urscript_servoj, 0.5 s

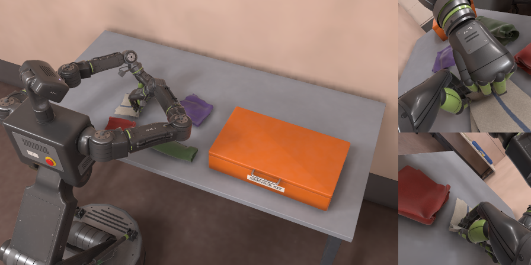R joints 76 41 -84 92 108 -56 -51, 480 -78 27, 5 8 -100, -2 100 8, 0, tips 14 36 125, 23 51 126, 5 52 126, -13 48 122, -27 49 110. L joints 83 -6 -90 28 119 -71 -59, 564 -81 26, -14 5 -99, -2 100 5, 0, tips 15 -34 123, 22 -49 125, 4 -43 123, -13 -47 122, -28 -49 109. Torso joints 334. Base. Camera -788 -1031 1562, 60 30 -74, 42 -91 -2
servoj([1.3283, 0.7093, -1.4643, 1.6052, 1.8888, -0.9723, -0.8893]) # right
rq_move(255) # right
set_thumb([0.014, 0.036, 0.125]) # right
set_index([0.023, 0.051, 0.126]) # right
set_middle([0.005, 0.052, 0.126]) # right
set_ring([-0.013, 0.048, 0.122]) # right
set_little([-0.027, 0.049, 0.110]) # right
servoj([1.4504, -0.1077, -1.5702, 0.4947, 2.0834, -1.2452, -1.0266]) # left
rq_move(255) # left
set_thumb([0.015, -0.034, 0.123]) # left
set_index([0.022, -0.049, 0.125]) # left
set_middle([0.004, -0.043, 0.123]) # left
set_ring([-0.013, -0.047, 0.122]) # left
set_little([-0.028, -0.049, 0.109]) # left
set_torso([0.334])
set_base([0.000, 0.000, 0.0000])

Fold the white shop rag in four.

servoj([1.3292, 0.7037, -1.4646, 1.6029, 1.8869, -0.9716, -0.8845]) # right
set_thumb([0.017, 0.058, 0.118]) # right
set_index([0.020, 0.039, 0.121]) # right
set_middle([0.005, 0.046, 0.123]) # right
set_ring([-0.012, 0.046, 0.121]) # right
set_little([-0.028, 0.050, 0.109]) # right
servoj([1.4483, -0.0976, -1.5683, 0.5092, 2.0835, -1.2413, -1.0247]) # left
set_thumb([0.016, -0.046, 0.119]) # left
set_index([0.020, -0.039, 0.121]) # left
set_middle([0.004, -0.042, 0.123]) # left
set_little([-0.028, -0.050, 0.109]) # left
set_base([0.000, 0.000, -0.0001])
